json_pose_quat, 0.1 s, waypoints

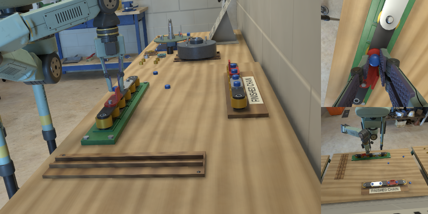R 513 -60 94, 0 0 -100, 90 44 0, 19. Base. Camera 933 -1031 380, -26 90 -33, 96 25 -9
{"arm": {"position": [0.513, -0.060, 0.094], "rotation": [0.001, 0.527, 0.850, 0.000], "gripper": 0.019}, "base": [0.000, 0.000, 0.000]}

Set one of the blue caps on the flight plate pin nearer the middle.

{"arm": {"position": [0.513, -0.060, 0.085], "rotation": [0.000, 0.530, 0.848, -0.001], "gripper": 0.000}}
